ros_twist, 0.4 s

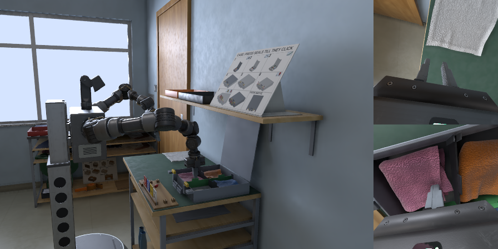R 593 -369 816, 7 -1 -100, 100 -5 7, 0. L 567 238 912, 24 -5 -97, -6 -100 3, 30. Base. Camera -53 -1699 1381, 40 90 -17, 91 -40 1

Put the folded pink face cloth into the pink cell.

right_twist: {linear: {x: 0.006, y: 0.003, z: 0.000}, angular: {x: 0.00, y: 0.00, z: 0.00}}
right_gripper: {position: 0.001}
left_twist: {linear: {x: 0.000, y: 0.000, z: 0.000}, angular: {x: 0.00, y: 0.00, z: 0.00}}
left_gripper: {position: 0.030}
cmd_vel: {linear: {x: 0.000, y: 0.000}, angular: {z: 0.000}}
